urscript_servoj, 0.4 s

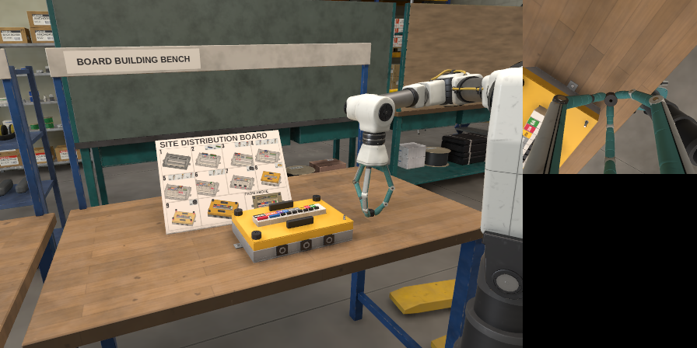R joints 86 59 -94 126 -97 86 89, 359 -181 74, 0 0 -100, -93 37 0, 19, tips 0 -15 198, 16 8 199, -12 7 199. Torso joints 382. Base. Camera -21 723 497, 63 -72 -30, -76 -65 -3
servoj([1.5069, 1.0254, -1.6321, 2.1980, -1.6913, 1.4965, 1.5620])
rq_move(228)
set_thumb([0.000, -0.015, 0.198])
set_index([0.016, 0.008, 0.199])
set_middle([-0.012, 0.007, 0.199])
set_torso([0.382])
set_base([0.000, 0.000, 0.0000])

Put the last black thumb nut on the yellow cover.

servoj([1.5707, 0.9610, -1.6194, 2.1667, -1.6255, 1.5300, 0.7288])
rq_move(249)
set_thumb([0.000, -0.001, 0.193])
set_index([-0.006, -0.004, 0.190])
set_middle([0.008, -0.003, 0.191])
